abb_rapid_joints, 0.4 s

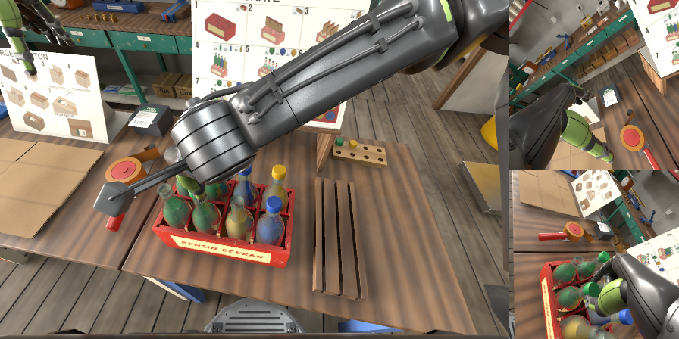R joints 124 5 -103 122 74 -59 90, 321 115 259, 0 0 -100, 79 61 0, 13, tips 15 28 124, 15 66 125, 7 45 63, -10 43 56, -22 41 51. L joints 106 63 -69 87 80 -91 23, 522 388 416, 0 0 -100, -100 -1 0, 96, tips 15 12 123, 21 -106 124, 4 -106 125, -13 -107 122, -28 -104 102. Torso joints 458. Base. Head 0 52. Camera 99 3 600, 62 0 -79, 0 -100 0
T_ROB_R: MoveAbsJ [123.6,4.8,-103.3,121.8,73.5,-58.7,90.2], vmax, fine, tool0;
T_ROB_R: g_MoveTo 12.5;
T_ROB_R: Set_thumb [15.3,27.7,124.1];
T_ROB_R: Set_index [14.9,65.7,124.9];
T_ROB_R: Set_middle [6.5,44.7,63.1];
T_ROB_R: Set_ring [-9.8,43.1,55.9];
T_ROB_R: Set_little [-21.5,41.4,51.0];
T_ROB_L: MoveAbsJ [105.5,63.0,-69.5,87.1,80.3,-90.9,22.7], vmax, fine, tool0;
T_ROB_L: g_MoveTo 96.0;
T_ROB_L: Set_thumb [15.1,12.0,123.1];
T_ROB_L: Set_index [21.1,-105.6,124.2];
T_ROB_L: Set_middle [4.0,-106.2,125.3];
T_ROB_L: Set_ring [-12.5,-106.9,121.5];
T_ROB_L: Set_little [-28.1,-104.4,102.2];
Set_torso [457.6];
Set_base [0.0,0.0,0.0];
Set_head [0.1,51.6];

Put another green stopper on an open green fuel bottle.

T_ROB_R: MoveAbsJ [123.4,4.8,-103.5,121.9,73.1,-58.7,90.4], vmax, fine, tool0;
T_ROB_R: g_MoveTo 0.0;
T_ROB_R: Set_thumb [15.3,33.7,123.0];
T_ROB_R: Set_index [15.9,59.7,123.9];
T_ROB_R: Set_middle [6.5,44.8,63.1];
T_ROB_R: Set_ring [-9.9,42.5,56.1];
T_ROB_R: Set_little [-21.1,41.4,51.0];
Set_head [0.0,51.5];
